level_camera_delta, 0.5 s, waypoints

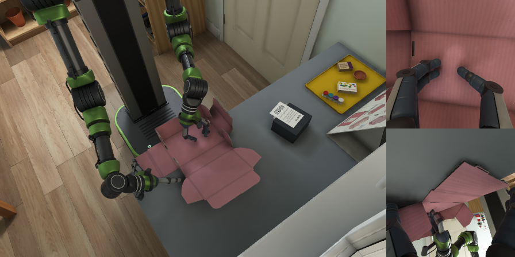R -246 1105 471, 19 73 65, -93 -7 35, 126, tips 0 -103 127, 12 102 129, -12 102 129. L -77 1105 622, 24 94 -24, -85 9 -53, 31, tips 0 21 143, 12 -26 147, -12 -28 145. Base. Camera 1845, -8 86 51, 100 9 0

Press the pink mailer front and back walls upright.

R530489546519519487500t500500500i500500500m500500500 L499510501500500501505t500506502i500500500m500502502 B500500500
